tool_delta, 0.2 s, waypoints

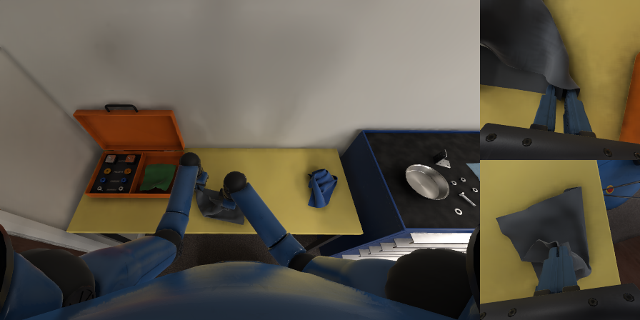R -47 804 294, -14 99 4, -22 0 -98, 2. L -193 873 408, 0 100 0, -97 0 26, 16. Base. Head 0 57. Camera 887, 0 84 54, 100 0 0

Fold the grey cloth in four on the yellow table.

R499499500500500500498 L500501502500500500495 B500500500
